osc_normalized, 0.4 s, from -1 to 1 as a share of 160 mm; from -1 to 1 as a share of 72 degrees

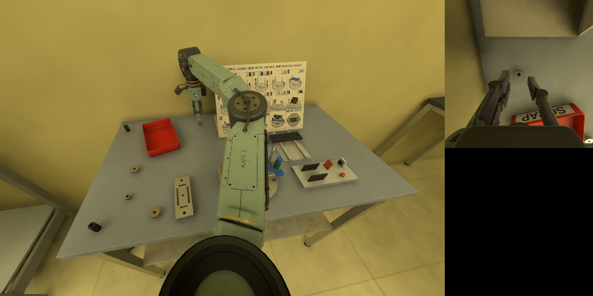R 875 139 910, 0 -1 -100, -98 -19 0, 35. Base. Head 2 45. Camera 237 2 1328, 70 2 -71, 3 -100 0

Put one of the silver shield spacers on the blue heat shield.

[0.001, 0.002, -0.042, 0.006, -0.002, 0.001, 0.42, 0.000, 0.000, 0.000, 0.000, 0.000]
